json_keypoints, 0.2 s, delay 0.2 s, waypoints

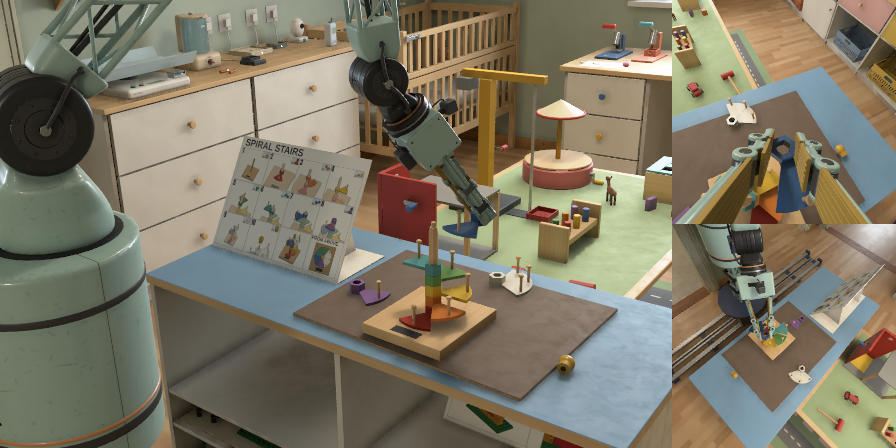R 721 -333 274, 50 -32 -80, -55 -83 -2, 31. Camera -590 -1068 839, 71 60 -37, 63 -78 -4
{"arm": {"points": [660.2, -294.9, 370.6, 734.5, -311.6, 274.5, 706.5, -354.0, 273.6]}}

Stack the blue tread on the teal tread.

{"arm": {"points": [664.6, -263.4, 384.2, 719.3, -310.2, 287.6, 703.4, -324.1, 287.6]}}
